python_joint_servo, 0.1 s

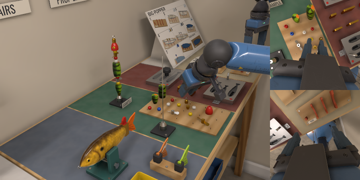R joints -31 23 88 0 -110 31, 496 32 122, 0 0 -100, 0 -100 0, 94. L joints 49 5 95 34 -82 -62, 467 479 77, 60 -14 -79, -23 -97 0, 22. Torso joints 787. Base. Camera -66 1063 489, 73 -51 -46, -59 -80 -6
right.servo_j([-0.537, 0.394, 1.529, 0.000, -1.923, 0.537])
right.gripper.move(0.094)
left.servo_j([0.861, 0.091, 1.658, 0.585, -1.430, -1.084])
left.gripper.move(0.022)
torso.move(0.787)
base.move(0.000, 0.000, 0.000)

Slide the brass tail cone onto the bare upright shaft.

left.servo_j([0.830, 0.040, 1.715, 0.524, -1.343, -0.929])
